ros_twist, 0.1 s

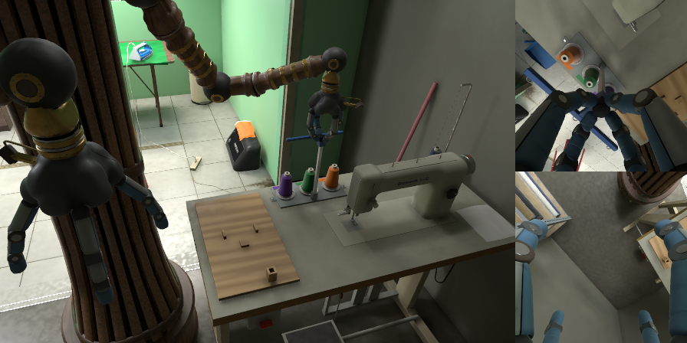R 679 -3 553, 0 0 -100, 0 100 0, 195, tips 0 -110 179, 109 0 179, 0 109 179, -109 0 179. L 228 794 310, 0 0 -100, 100 -8 0, 25, tips 0 22 179, 21 0 180, 0 -23 179, -22 0 180. Base. Camera 1165 37 1010, -71 37 -60, 45 89 3

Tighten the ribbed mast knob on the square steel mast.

right_twist: {linear: {x: 0.000, y: 0.000, z: 0.000}, angular: {x: 0.00, y: 0.00, z: 0.00}}
right_gripper: {position: 0.195}
right_thumb: {thumb_x: 0.000, thumb_y: 0.000, thumb_z: 0.000}
right_index: {index_x: 0.000, index_y: 0.000, index_z: 0.000}
right_middle: {middle_x: 0.000, middle_y: 0.000, middle_z: 0.000}
right_ring: {ring_x: 0.000, ring_y: 0.000, ring_z: 0.000}
left_twist: {linear: {x: 0.004, y: 0.004, z: 0.000}, angular: {x: 0.00, y: 0.00, z: -1.96}}
left_gripper: {position: 0.007}
left_thumb: {thumb_x: 0.000, thumb_y: -0.052, thumb_z: -0.031}
left_index: {index_x: -0.075, index_y: 0.000, index_z: -0.046}
left_middle: {middle_x: 0.005, middle_y: 0.070, middle_z: -0.044}
left_ring: {ring_x: 0.074, ring_y: 0.002, ring_z: -0.047}
cmd_vel: {linear: {x: 0.000, y: 0.000}, angular: {z: 0.00}}
